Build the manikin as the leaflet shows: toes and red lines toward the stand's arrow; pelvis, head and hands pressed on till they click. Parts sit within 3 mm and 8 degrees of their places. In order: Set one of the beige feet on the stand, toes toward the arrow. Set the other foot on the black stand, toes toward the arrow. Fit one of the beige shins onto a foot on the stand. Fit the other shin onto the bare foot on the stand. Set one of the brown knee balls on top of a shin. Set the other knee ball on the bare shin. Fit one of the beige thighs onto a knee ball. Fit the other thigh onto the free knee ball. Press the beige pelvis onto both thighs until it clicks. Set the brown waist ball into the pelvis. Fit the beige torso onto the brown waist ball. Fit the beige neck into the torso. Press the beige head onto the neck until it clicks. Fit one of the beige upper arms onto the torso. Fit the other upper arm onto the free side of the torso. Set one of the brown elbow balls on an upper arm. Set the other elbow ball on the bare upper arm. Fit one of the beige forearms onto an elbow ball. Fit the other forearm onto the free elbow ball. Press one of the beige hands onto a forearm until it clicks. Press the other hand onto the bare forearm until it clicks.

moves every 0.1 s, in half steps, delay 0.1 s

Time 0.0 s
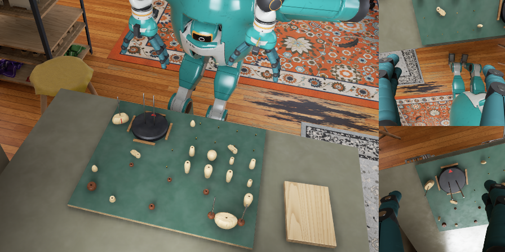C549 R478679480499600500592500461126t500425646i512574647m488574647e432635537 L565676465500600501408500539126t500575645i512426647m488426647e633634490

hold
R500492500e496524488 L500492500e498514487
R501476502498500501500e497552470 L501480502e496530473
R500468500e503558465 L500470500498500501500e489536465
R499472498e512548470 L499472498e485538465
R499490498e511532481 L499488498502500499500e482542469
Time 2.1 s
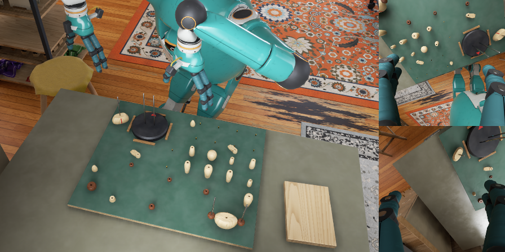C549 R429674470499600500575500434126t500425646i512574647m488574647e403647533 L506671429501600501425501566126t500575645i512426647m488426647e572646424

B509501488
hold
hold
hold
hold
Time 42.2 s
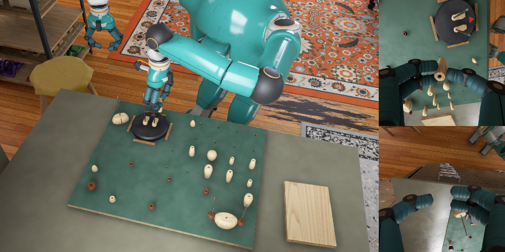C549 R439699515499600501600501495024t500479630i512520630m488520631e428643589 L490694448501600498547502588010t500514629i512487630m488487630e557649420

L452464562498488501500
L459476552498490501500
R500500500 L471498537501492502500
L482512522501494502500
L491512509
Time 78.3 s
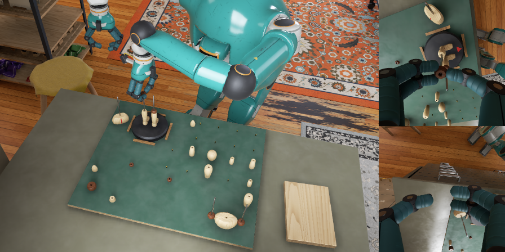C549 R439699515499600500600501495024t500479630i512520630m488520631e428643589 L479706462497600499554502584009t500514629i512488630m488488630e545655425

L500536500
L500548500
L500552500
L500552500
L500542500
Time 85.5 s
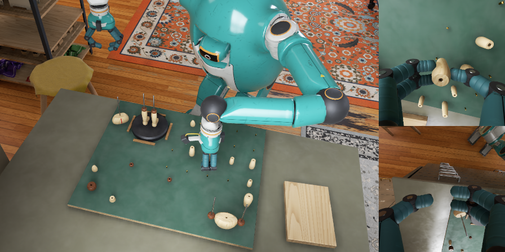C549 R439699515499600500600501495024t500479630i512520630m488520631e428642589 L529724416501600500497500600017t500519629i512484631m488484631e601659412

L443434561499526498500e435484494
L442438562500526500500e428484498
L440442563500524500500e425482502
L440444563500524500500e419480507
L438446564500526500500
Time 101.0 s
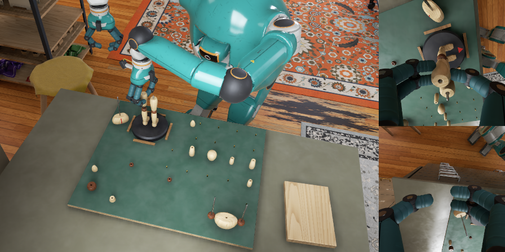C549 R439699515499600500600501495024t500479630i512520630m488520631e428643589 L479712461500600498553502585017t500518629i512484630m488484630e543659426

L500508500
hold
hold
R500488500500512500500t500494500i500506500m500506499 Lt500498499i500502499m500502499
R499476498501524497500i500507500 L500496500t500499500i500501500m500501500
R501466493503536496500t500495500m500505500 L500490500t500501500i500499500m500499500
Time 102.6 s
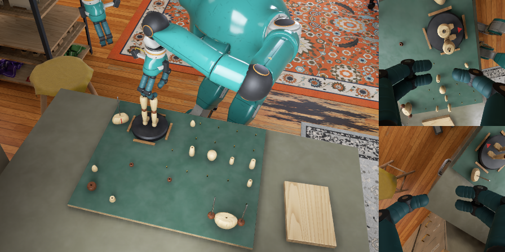C549 R442680501511599505533501406037t500473630i512527631m488527631e428635570 L494694451499600498553502585027t500523629i512478631m488479631e562650417

R509488460510564497500e509482460 L584492445501500497500e595494475
R509490460511564499500 L583494443e598496481
R509492460511562499500 L583498443e597498488
R509498460513562498500 L584500445e600498495
R508500458513564498500 L582498446e597494503
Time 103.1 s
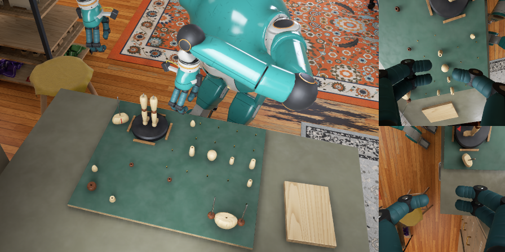C549 R445677490516598507473511404037t500473630i512527631m488527631e431632558 L518692435500600499553501585027t500523629i512478631m488478631e589649412

R509506460515564499500 L582504446502500499500e598498509
R510510462515562499500 L582506446e596494517
R508514462515562499500 L583508443
R507516465515562499500 L580510445
R506524468516562501500 L573518453
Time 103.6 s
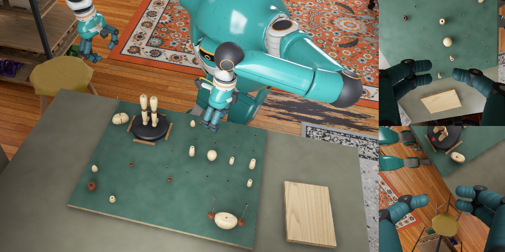C549 R447679480522597509428522434037t500473630i512527631m488527631e433631549 L539693421500600500553500585027t500523629i512478631m488478631e612648416

R507530470519562502500 L559522462
R505534471519562502500e512504470 L540524473
R505538473519562502500e511504472 L522524485
R505542478519562502500e506510477 L508516494499500498500
R503548483521562501500e505514478
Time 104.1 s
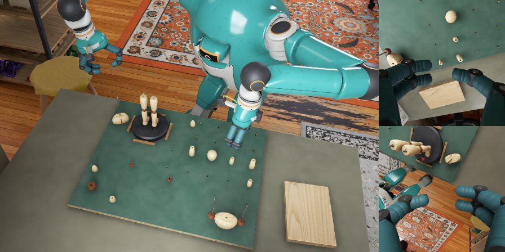C549 R449689471527596511404528497037t500473630i512527631m488527631e436633538 L553699412500600500553500585027t500523629i512478631m488478631e626647422

R502554486521562501500
R503558487521560503500 L500500500
R502560490521560503500
R501568493523560502500
R499572494523560502500
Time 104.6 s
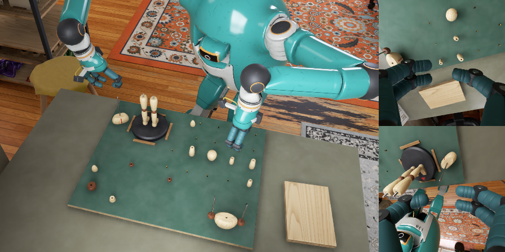C549 R449705467533594513420520556037t500473630i512527631m488527631e437640533 L553699412501600499553500585027t500523629i512478631m488478631e626647422

R500576496524558504500e502526481
R501578497522554505500e505526478
R502576499521548503500
R498564501517538503500
R498550501512526501500
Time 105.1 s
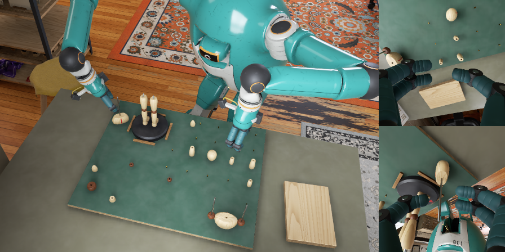C549 R450725467538591515457503590037t500473630i512527631m488527631e437649528 L553699412501600499553500585027t500523629i512478631m488478631e626647422

R500526500505514502500
R500508500
hold
hold
R504510500
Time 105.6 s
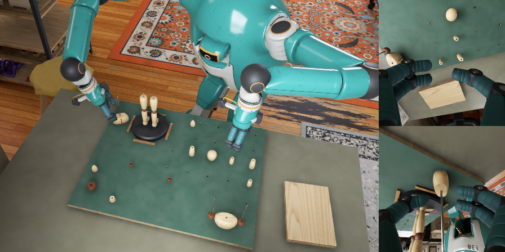C549 R449730467538591515466499594037t500473630i512527631m488527631e437650527 L553699412501600499553500585027t500523629i512478631m488478631e626647422

R512522501
R516532505499498498500
R517534507
R516534505
R515532504
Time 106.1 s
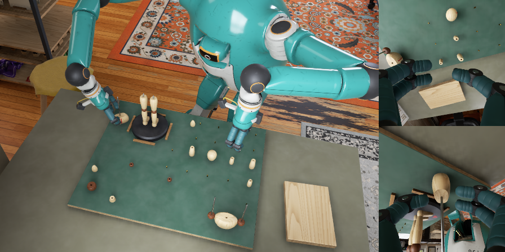C549 R453737468539591515465500594037t500473630i512527631m488527631e437654527 L553699412501600499553500585027t500523629i512478631m488478631e626647422

R511524504
R508518503e502502499
Re502496499
hold
hold
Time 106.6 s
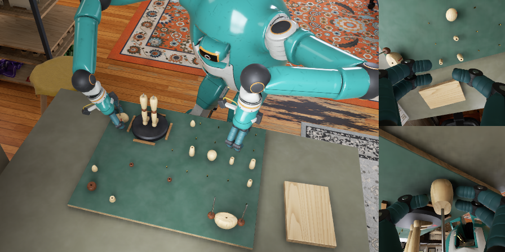C549 R455742468539591515465500594037t500473630i512527631m488527631e437655526 L553699412501600499553500585027t500523629i512478631m488478631e626647422

Rt500507500i500495500m500495500
hold
Ri500495500m500495500
Rt500499500i500495500m500495500
Rt500496500i500501500m500495500
Rt500498499i500499500m500500499
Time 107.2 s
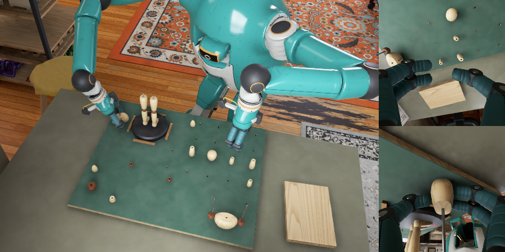C549 R455742468539591515465500594027t500477630i512522631m488521631e437655526 L553699412501600499553500585027t500523629i512478631m488478631e626647422

Rt500502498i500499499m500500499
Rt500504498i500497499m500499499
Ri500496499m500498500
Rm500497500
Rm500497499
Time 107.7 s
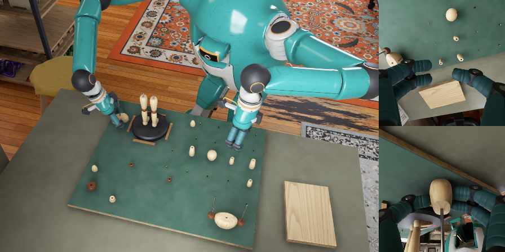C549 R455742468539591515465500594026t500477629i512521631m488520630e437655526 L553699412501600499553500585027t500523629i512478631m488478631e626647422

Rt500503499
Ri500497499
R500498500t500504499m500497499
R500494500
R500482500498498501500
R501470502495490503500i500496499m500496499
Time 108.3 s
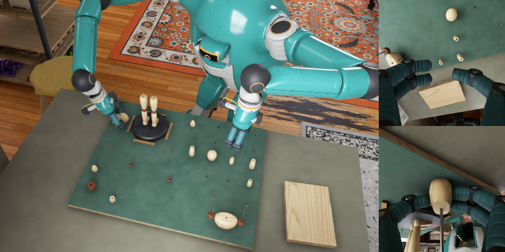C549 R455741468539591515464500593026t500477629i512521631m488520630e437654527 L553699412501600499553500585027t500523629i512478631m488478631e626647422

R501454502490480503500
R503440501487468504500
R502428499484456508500e504448513
R504426500482448509500m500496498e508448512
R506428499483442511500t500505498e510450511
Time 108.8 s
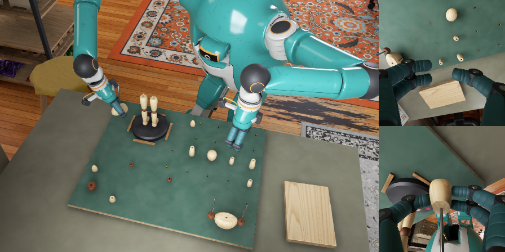C549 R455726468529595514439507579025t500477629i512520631m488519631e437642531 L553699412501600499553500585027t500523629i512478631m488478631e626646422

R508434498483442511500e511456508
R510440497486442512500
R513442498487440511500
R514446497492440511500
R516452496495440512500
